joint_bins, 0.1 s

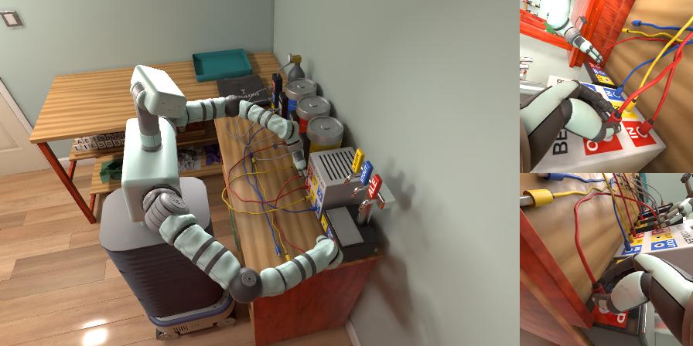R joints 55 64 -54 75 131 -58 -80, 586 -305 53, 41 0 -91, 0 100 0, 10, tips 14 29 104, 20 52 105, 6 51 104. L joints 79 38 -63 79 104 -60 -29, 593 15 137, 33 0 -94, -1 100 0, 10, tips 13 -27 104, 20 -50 106, 5 -49 104. Torso joints 237. Base. Camera 212 -847 1114, 15 67 -72, 97 -23 -1

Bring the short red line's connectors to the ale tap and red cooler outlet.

130 125 128 123 129 126 127 0 128 129 127 128 128 128 128 128 128 128 126 129 122 130 127 124 0 128 128 128 128 128 128 128 128 128 128 128 128 128
